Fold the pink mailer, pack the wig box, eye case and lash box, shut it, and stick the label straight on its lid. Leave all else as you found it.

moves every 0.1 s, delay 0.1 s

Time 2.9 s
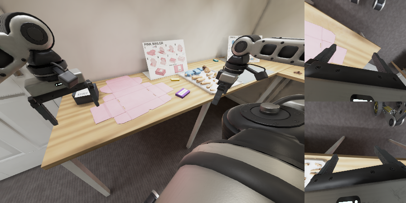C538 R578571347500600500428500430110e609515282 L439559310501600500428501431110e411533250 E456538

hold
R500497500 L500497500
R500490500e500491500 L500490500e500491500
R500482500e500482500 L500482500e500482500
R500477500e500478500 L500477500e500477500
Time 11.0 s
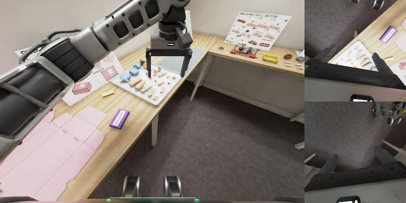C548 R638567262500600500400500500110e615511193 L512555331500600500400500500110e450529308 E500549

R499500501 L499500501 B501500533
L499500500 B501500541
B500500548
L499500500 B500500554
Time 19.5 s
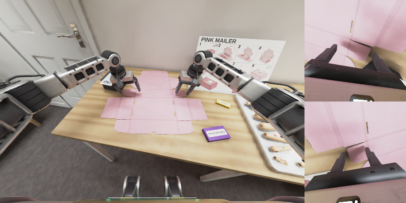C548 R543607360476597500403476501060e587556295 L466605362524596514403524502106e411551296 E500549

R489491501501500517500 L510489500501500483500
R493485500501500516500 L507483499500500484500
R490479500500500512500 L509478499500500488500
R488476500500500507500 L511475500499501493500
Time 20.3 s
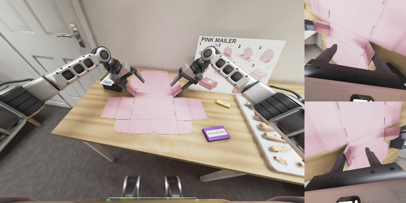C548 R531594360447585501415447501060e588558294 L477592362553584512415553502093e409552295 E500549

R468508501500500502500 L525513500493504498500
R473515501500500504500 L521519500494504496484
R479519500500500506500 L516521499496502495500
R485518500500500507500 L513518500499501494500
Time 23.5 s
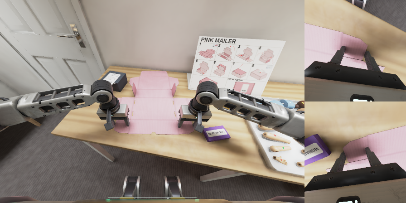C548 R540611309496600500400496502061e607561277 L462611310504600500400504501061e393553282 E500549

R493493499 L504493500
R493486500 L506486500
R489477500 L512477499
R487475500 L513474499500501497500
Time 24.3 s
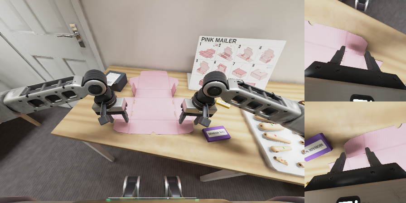C548 R541602309488599500401488501060e610558275 L461602310512599500401512501060e389550279 E500549

R495514501501500517500 L505514500499500483500
R488501500501500518500 L512502500500500482500e490499485
R489491500500500517500 L511492500500500483500
R492485500500500516500 L508485500500500484500
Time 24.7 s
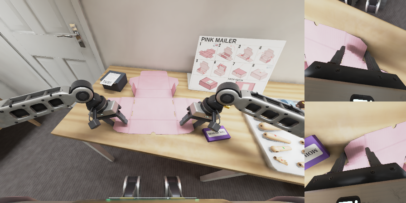C548 R540607309463593500407463501060e617558264 L462607310537593499407537501061e382551270 E500549

R491479500500500512500 L509478500500500488500
R488475500500500507500 L512475499500500493500
R480476501e495498513 L520476500
R471480501 L529480500
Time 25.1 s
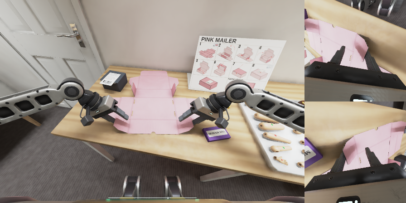C548 R536599309448585500415448501060e619556261 L466599310552585500415552501060e380549266 E500549

R466489501 L534489500
R465499500 L536499499500500499500
R468508500500500502500 L532509499500500498500
R473515500501500505500 L527515499500500496500
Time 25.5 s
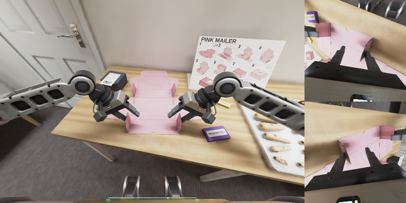C548 R522594309447585500415447501060e611560272 L480594310553585500415553501060e387552276 E500549

R479518501501500506500 L521518499500500494500
R485518500500500506500 L515517499500500493500
R491513500500500507500 L509514500500500493500
R497506500500500506500 L503506500500500494500
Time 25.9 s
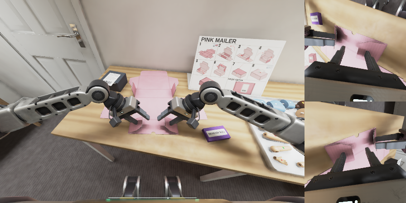C548 R512601309441581501419441501060e606566273 L489601310559580499420559501060e392558278 E500549

R505485501500500498500 L495485501500500502500
R513465503500500490500 L487465503500500510500
R525461506500500486500 L475461507500500515500e497469514
R537469510500500484500 L464468512500500516500
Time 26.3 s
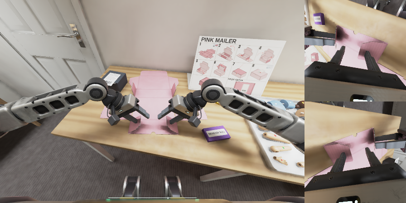C548 R514595310443582501418443501060e607564274 L488595310558582499418558501060e391555279 E500549

R544480515500500484500 L457480516500500516500
R547491519499500484500 L453491520500500515500
R548501521499500486500 L453501523500500514500
R547508523500500487500 L453507525500500513500
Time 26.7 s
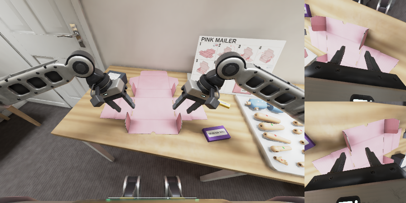C548 R532585316463593501407463501060e610553277 L470585317537593500407537501060e388545280 E500549

R547510524500500487500 L453510525500500513500
R547511524500500487500 L454511525500500513500
R543517522500500488500 L458517524501500512500
R537525521500500490500 L464525523501500511500
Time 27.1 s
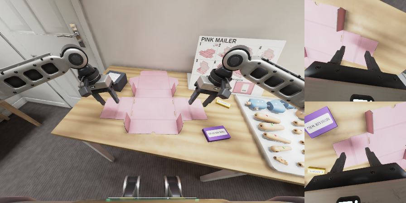C548 R552589326482598500402482501060e613550276 L449589328519598499402519501060e387542279 E500549

R528535519500500492500e497504502 L472535520500500508500
R519540516500500494500 L481539517500500506500
R509526510 L491527509
R503509503501500499500 L498509503e501500501
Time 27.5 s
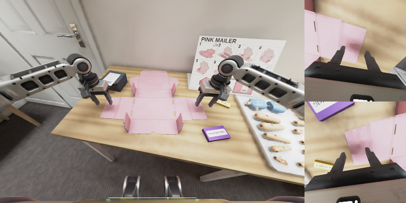C548 R565603334494600499400494501060e612552277 L437603336506600499400506502060e389546280 E500549

Le499496500
hold
hold
hold
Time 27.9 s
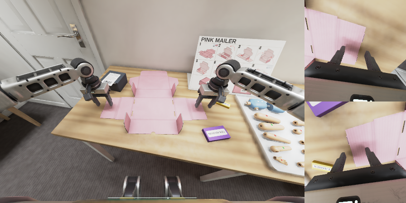C548 R566606335495600500400495501060e611552276 L436606337506600500400506502060e389546281 E500549

hold
hold
hold
L501499500
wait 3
R496512502 L503512501
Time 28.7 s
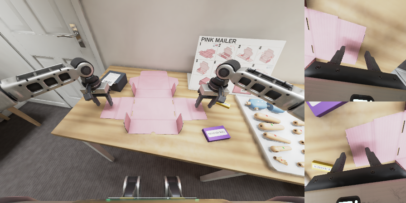C548 R566606335495600500400495501060e611552276 L436605337506600500400506501060e389546281 E500549

R492521503 L506521502
R490516502 L509517501
R490505501 L510505500
R488503501 L512502500
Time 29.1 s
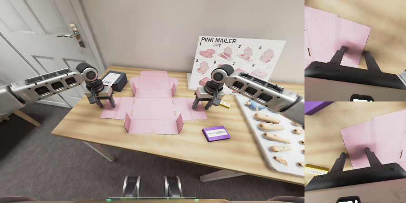C548 R564611336495600500400495501061e609555278 L438611338505600500400505501061e391548282 E500549

R489503500 L510502500
R493501500 L507500500500500499500
R494499500 L506498500
R494494500 L506493499
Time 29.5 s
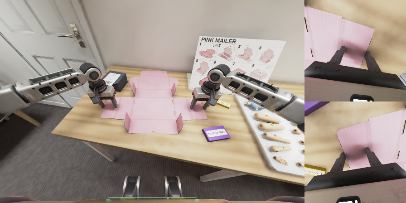C548 R562611336496600500400496501061e608556279 L441611338504600500400504501062e392548283 E500549

R494488500 L507487499
R490480500 L510480500
R486476500 L513476500
R481476500 L518476500
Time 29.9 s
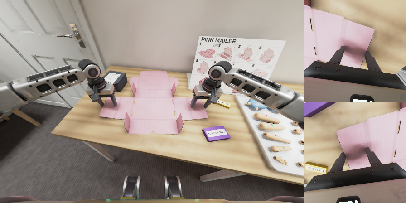C548 R561606336497600500400497502062e608554280 L441606338503600500400503501062e392547284 E500549

R478480500 L521480500
R477484500 L523484500
R481488500 L519488500
R504490500500499506500 L496489500500501495500
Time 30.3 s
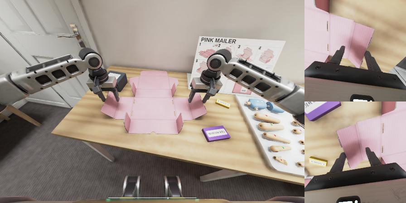C548 R555596336497600500400497502062e605552284 L447596338503600500400503501062e395544287 E500549

R524488500500497508529 L473488499500502493540
R509485504502487507500 L481487492501511495540
R478485509505476505500 L503488486501521499537e493491495
R462486512506470504500e483494520 L514489484501525502500
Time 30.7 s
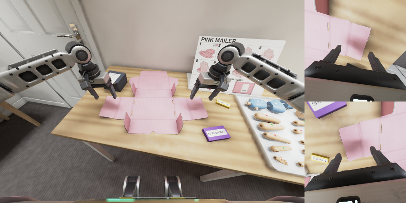C548 R558591337489599501401489493090e608550282 L443591336510600500401510508099e390542283 E500549

R460486512506469504514e479494522 L515489483501526502500
R460488512506470504500 L515490482501526502500
R459492514506470503500 L515491483501525502500
R457497516506470503500 L516492483501525502500
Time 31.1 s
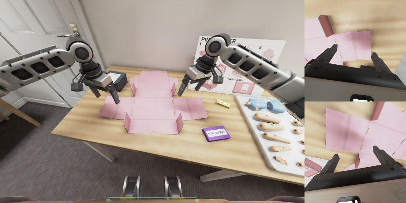C548 R541585342482598503415486449104e599548290 L449586329507600499411506545105e390539284 E500549

R456500517507470503500 L516494484501526501500
R455502517507470503500 L516498485501526501500
R455504517507470503500 L517501485501525502500
R453508516506471503500 L518504486500525501500
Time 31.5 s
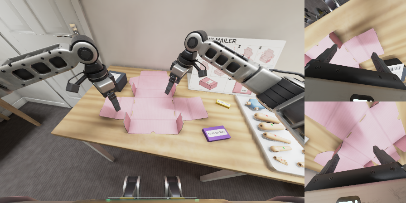C548 R521584349476597502448489415104e585548299 L456584322504600499435503576105e392539286 E500549

R452514515506473502500 L518506487500525501500
R452521513506477501500 L518507487501526501500
R456528511506482501500 L518507487501526501500
R469539507504488501500 L518507487501525501500
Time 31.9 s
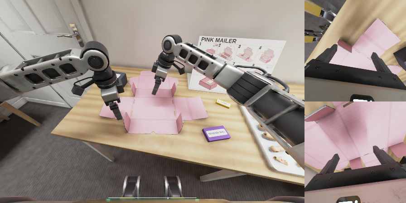C548 R501590356473596500486496401104e565548305 L464586316501600499469501595105e397540290 E500549

R482544504503493501500 L517506487501523501500
R493530502 L511504492500514500500
R499511501 L504501498500505500500
R500501500 L500500500
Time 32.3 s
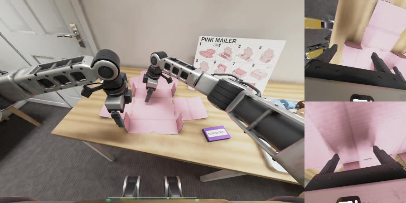C548 R491606358472596500499500400104e555553304 L470588311500600500501500600105e401542293 E500549

hold
hold
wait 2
L499501500
hold
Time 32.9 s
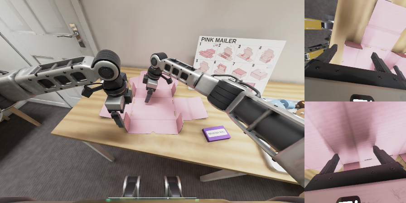C548 R491606358472596501499500400104e555554304 L470588311500600500501500600105e401542293 E500549

hold
hold
R500512500 L500521501
R499521500e495504498 L500540502e498515497
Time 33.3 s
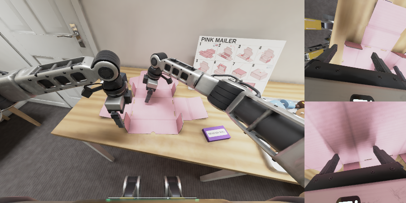C548 R491606358472596501499500400104e555554304 L470589311500600501501499600105e401542293 E500549

R499518500 L499533506
R500511500 L500514511
R500512500 L500501515
L500494515
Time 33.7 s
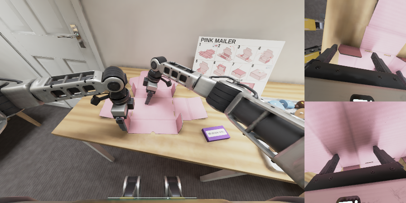C548 R491610358472596500499500400104e554555304 L470601314500600500501500600105e401547292 E500549

L500489516
L500487519
R499512499500499499500 L500487525
L500487532
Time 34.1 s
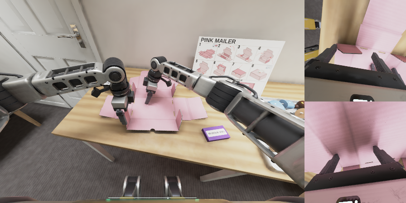C548 R491610359472596501499500400104e554555304 L470596320500600499502501600107e403545294 E500549

L500492537
L500499534502499499504
L500506507502499492500
L502511478502500486500
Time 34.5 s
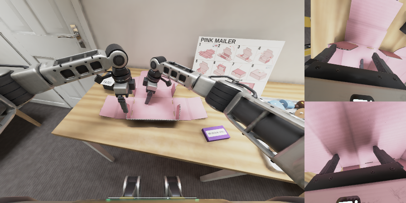C548 R491610358472596500499500400104e553554304 L471592331502600498501502600110e407542298 E500549

L508520464503500486500
L518526464503499489500
L528526469
L535524475500500498460e518515508
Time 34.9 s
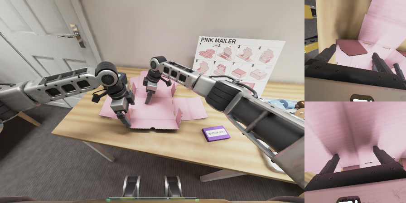C548 R491610358472596500499500400104e553554304 L476600316520598500501500600110e398549289 E500549

L543518483e530513516
L548511488e539512519
L551507491e544512518
L547506492e543509515
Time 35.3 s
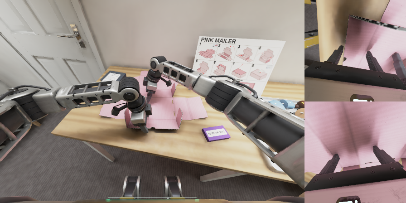C548 R491610358472596500499500400104e553554304 L496607309521598500501500600070e411555295 E500549

L530504502
L513500513501500499500
L503489516500500497500
L500479515500500496500
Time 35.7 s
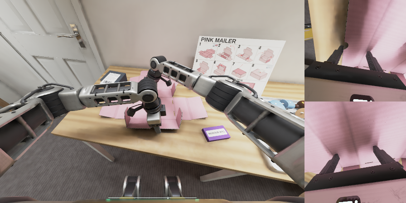C548 R491610358472596500499500400104e553554304 L507607310521598500501500600071e424557300 E500549

L499477517500500495500
L500481519500500495500
L500487520500500495500
L500494519500500495500
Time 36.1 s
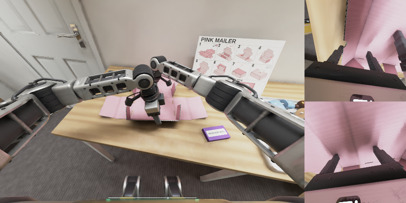C548 R491610358472596500499500400104e553554304 L507598317528596500501500600071e422554301 E500549

L499503510500500496500
L498511500500499496465
L499513496
L499511497
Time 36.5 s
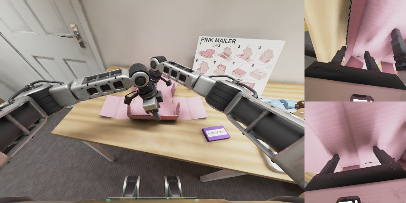C548 R491610359472596500499500400104e553554304 L507599319534594499501500600042e420555300 E500549

L499507499500500500500
hold
hold
L499502502500500500463
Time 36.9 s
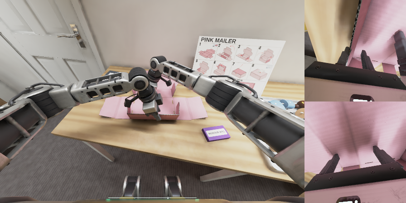C548 R491610358472596500499500400104e553554304 L507601318534594500501500600037e419556299 E500549

hold
hold
hold
hold
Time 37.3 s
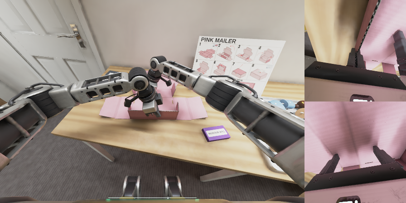C548 R491610358472596500499500400104e553554304 L507601318534594500501499600003e419556299 E500549

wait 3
R512497502500500496486
R525485506500500493500 L499503500
R539480512500500490500 L499505500
R547485513500499486500 L500508500
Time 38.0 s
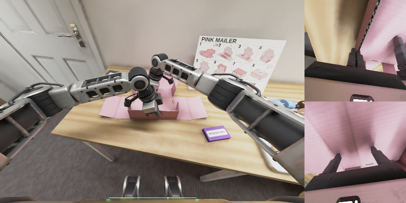C548 R496607359478597500499500400090e556552304 L507601318535594500502499600003e419556298 E500549

R552490514500500485500 L500511500
R553492513500500487500 L500514500
R552496508500500493500
R548499503500500497500e533497496
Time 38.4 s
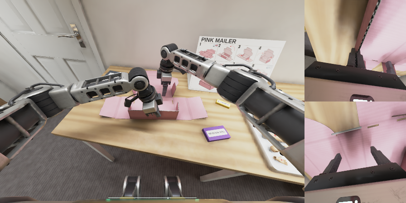C548 R518601365498600500499500400090e561546306 L507601318535594500502499600003e419556298 E500549

R530501501
R510501501
hold
hold
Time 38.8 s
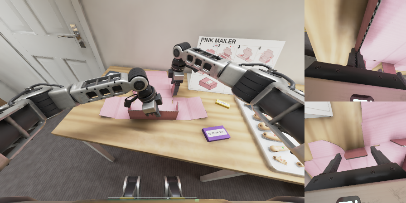C548 R531601365500600501499501400090e571546305 L507601318535594500502499600003e419557298 E500549

hold
hold
R500501502
R500502503
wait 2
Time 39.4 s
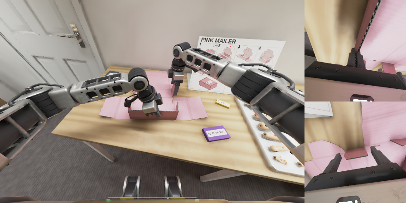C548 R531601366500600501499501400090e570546305 L507601318535594500502499600003e419557298 E500549

hold
R501501493
R502501485499501500500
R502498485
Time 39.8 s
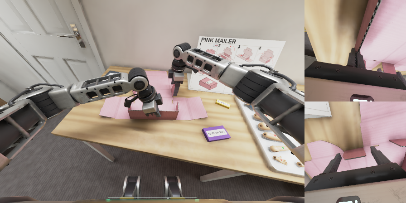C548 R531601363500600501499501400090e572546305 L507601318536593500502499600003e419557298 E500549

R501494486
R500492483
R499491480
R499492477
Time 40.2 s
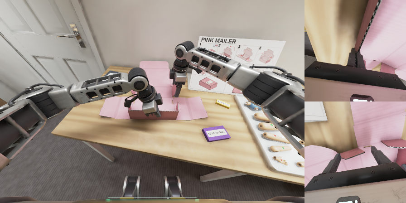C548 R532597358500600503498503400092e578546303 L507601318536593500502499600003e419557298 E500549

R500494474
R500497473
R500501473496499500497
R500505475e511503494
